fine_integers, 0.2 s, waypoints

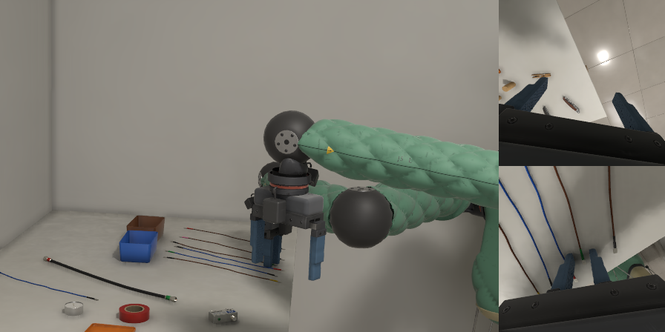R 356 -591 832, 0 0 -100, -99 -16 0, 26. L 877 -135 1045, 0 0 -100, 0 100 0, 110. Base. Camera 1904 678 1456, -74 -65 -19, -66 75 4
35617,-59088,83226,-23924,20360,-76,2623,87695,-13452,104471,-3,-31395,-47,11000,0,0,0

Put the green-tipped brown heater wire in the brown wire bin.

35710,-59067,83245,-23924,20361,-48,23,87702,-13461,104461,-3,-31390,-37,11000,0,-2,-3
